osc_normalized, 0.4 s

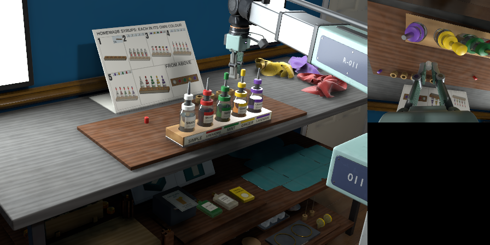R -167 -699 167, 0 0 -100, 98 21 0, 13. Base. Camera 900 277 588, -60 -69 -39, -77 64 5

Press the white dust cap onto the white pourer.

[0.538, 0.127, 0.294, -0.003, -0.001, 0.110, 1.00, 0.000, 0.000, 0.000]
